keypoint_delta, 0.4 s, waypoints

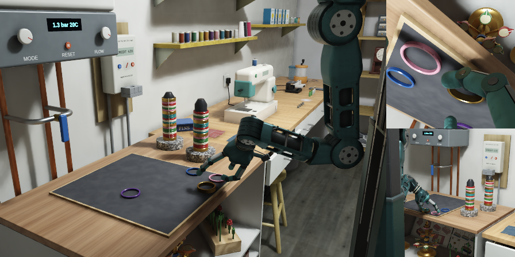R 99 486 1025, -37 89 26, -40 10 -91, 95, tips 0 -81 152, -2 -1 144, -73 42 153. Base. Camera 523, 0 30 96, 100 0 0

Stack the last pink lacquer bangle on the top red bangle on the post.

R490500504502501503499500495t500499500i500500500m500500500 B500500500
